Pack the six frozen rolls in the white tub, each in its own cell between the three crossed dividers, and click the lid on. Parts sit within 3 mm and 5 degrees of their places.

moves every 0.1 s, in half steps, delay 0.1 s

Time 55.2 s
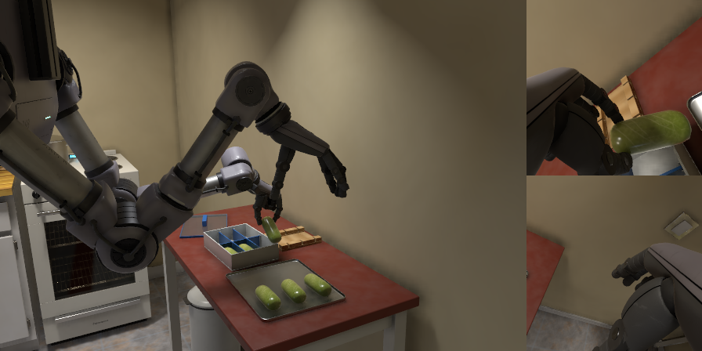C513 R519556443501600499598500520096t515488623i526605624m505606625r484606622l460602603e443566416 L498609561492598520419505442020t513479624i522433625m505455563r488458556l472461552e408578509

L472502535517498511500
L486508517
L496504507
hold
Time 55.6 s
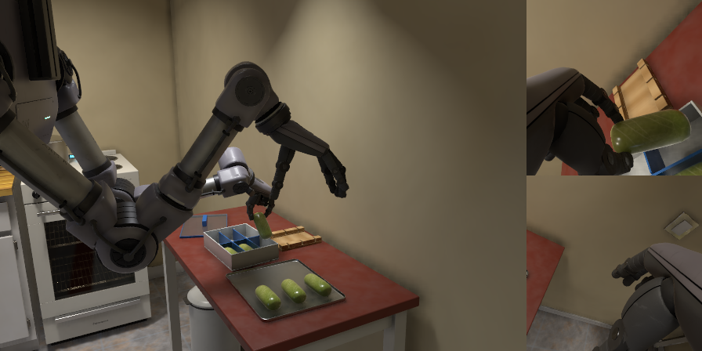C513 R518556443501600499598500520096t515488623i526605624m505606625r484606622l460602603e443566416 L493609568486595529419506442020t514479624i522433625m505455563r488457555l472460551e406579512

hold
L500502497504500501500
L500510497509498503500
L500524497
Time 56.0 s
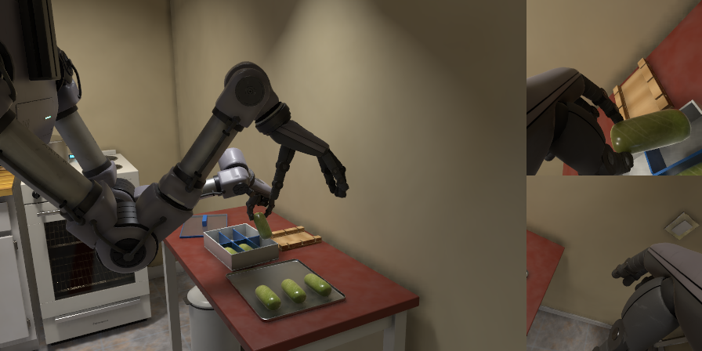C513 R518556443501600499598500520096t515488623i526605624m505606625r484606622l460602603e443566416 L493609568485594531419507442020t514479624i522433625m505455563r488457555l472460551e406579512

L499538499
L500546500
L500550500
L500544500
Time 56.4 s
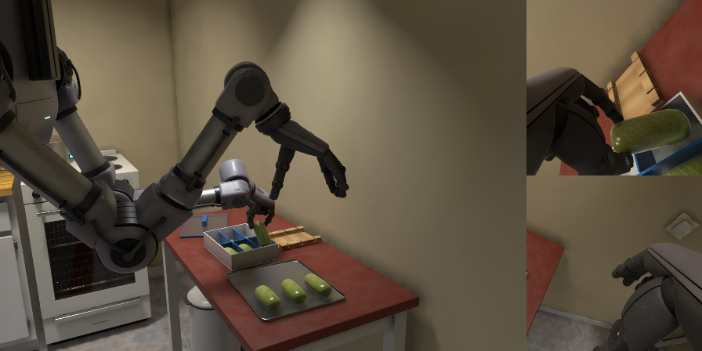C513 R518556443501600499598500520096t515488623i526605624m505606625r484606622l460602603e443566416 L493617568484593533419507441020t514479624i522433625m505455563r488457555l472460551e405579510

L499534499
L500520500
hold
hold
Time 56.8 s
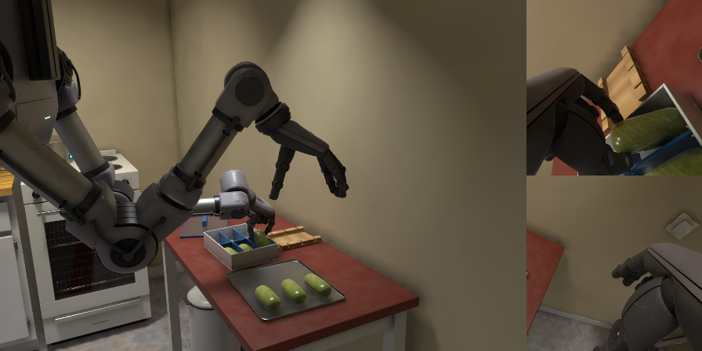C513 R518556443501600499598500520096t515488623i526605624m505606625r484606622l460602603e443566416 L493623568484593533419507441020t514479624i522433625m505455563r488457555l472460551e405579509

hold
L497498500501500501500t504481496i498519494
Lt501493499i499507498
Lt500501500i500499500
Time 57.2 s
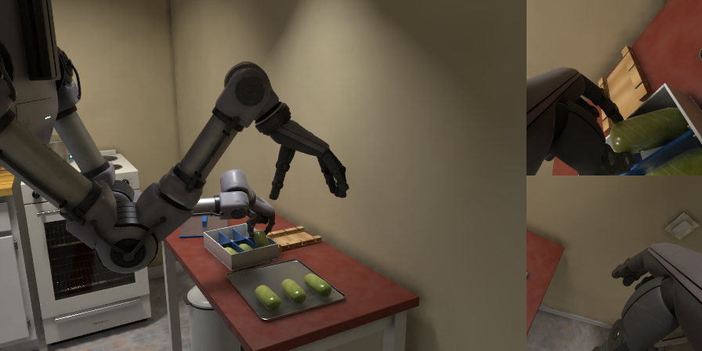C513 R518556443501600499598500520096t515488623i526605624m505606625r484606622l460602603e443566416 L493623568484593533419507441020t514479624i522433626m505455563r488457555l472460551e405579509

hold
Lt500501500
L501498499499500499500i500499500
L500482492494500497500t500502500i500498500
L500466480490502496500t501506500i501492500m500501503r500501503l500501502
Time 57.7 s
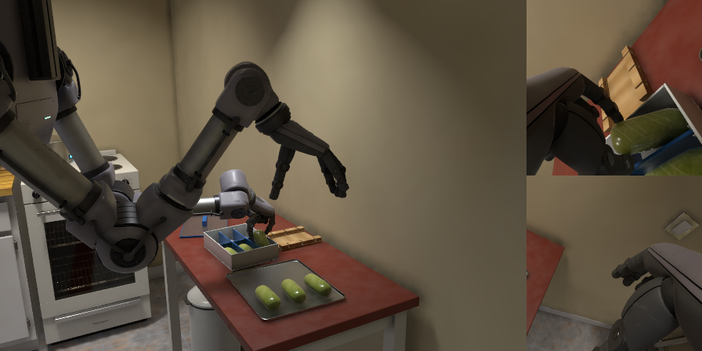C513 R518556443501600499598500520096t515488623i526605624m505606625r484606622l460602603e443566416 L493623568484593533419507441024t514482624i523430626m505455563r488457555l472460551e405579509

L500464456481502491500t501508500i501490500m500501507r500501505l501502505
L501474432473502485500t501507500i501490500m500501509r500501506l501502506
L501484421469500484500t500503500m500500506r500501506l500501505
L502492419466502484500m500500505r500501505l500500504
